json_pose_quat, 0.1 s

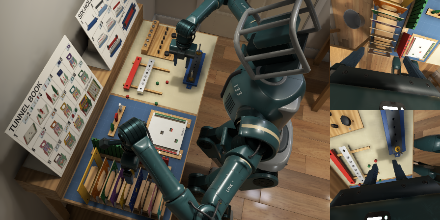R 360 -206 926, 0 1 -100, -100 2 0, 41. L 384 372 1083, -1 0 -100, 0 -100 0, 110. Base. Camera 223 770 2067, 11 -53 -84, -97 -26 4
{"right": {"position": [0.360, -0.206, 0.926], "rotation": [0.004, -0.701, 0.713, 0.005], "gripper": 0.041}, "left": {"position": [0.384, 0.372, 1.083], "rotation": [0.000, -1.000, 0.000, 0.006], "gripper": 0.110}, "base": [0.000, 0.000, 0.000]}

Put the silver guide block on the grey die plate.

{"right": {"position": [0.413, -0.196, 0.923], "rotation": [0.004, -0.701, 0.713, 0.004]}, "left": {"position": [0.385, 0.372, 1.083], "rotation": [0.000, -1.000, 0.001, 0.006]}}
